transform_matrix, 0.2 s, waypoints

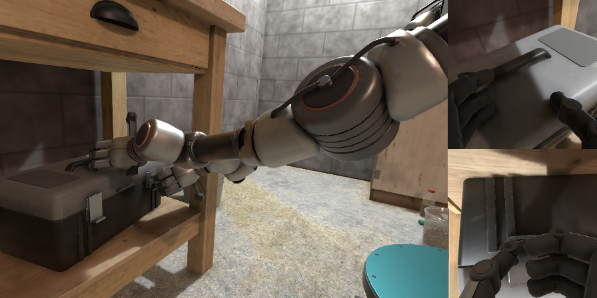R 808 -46 106, 87 10 -48, -11 99 0, 0, tips 0 4 142, 23 11 109, 0 11 108, -23 11 109. L 860 78 201, 84 -38 -38, -49 -84 -23, 65, tips 0 42 145, 23 -41 147, 0 -41 147, -23 -42 147. Base. Camera 385 602 389, 30 -93 -21, -94 -32 6
right matrix: -0.478 -0.109 0.872 0.808 -0.048 0.994 0.097 -0.046 -0.877 0.004 -0.480 0.106; gripper: 0.000; thumb: 0.000 0.004 0.142; index: 0.023 0.011 0.109; middle: 0.000 0.011 0.108; ring: -0.023 0.011 0.109
left matrix: 0.236 -0.488 0.840 0.860 -0.376 -0.843 -0.384 0.078 0.896 -0.225 -0.383 0.201; gripper: 0.065; thumb: 0.000 0.042 0.145; index: 0.023 -0.041 0.147; middle: 0.000 -0.041 0.147; ring: -0.023 -0.042 0.147
base: 0.000 0.000 0.000

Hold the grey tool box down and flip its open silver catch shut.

right matrix: -0.483 -0.110 0.868 0.804 -0.047 0.994 0.100 -0.045 -0.874 0.008 -0.486 0.101; gripper: 0.005; thumb: 0.000 -0.012 0.151; index: 0.023 0.012 0.109; middle: 0.000 0.012 0.109; ring: -0.023 0.012 0.109
left matrix: 0.270 -0.497 0.825 0.856 -0.392 -0.839 -0.377 0.079 0.879 -0.222 -0.422 0.176; gripper: 0.081; thumb: 0.000 0.057 0.144; ring: -0.023 -0.027 0.145
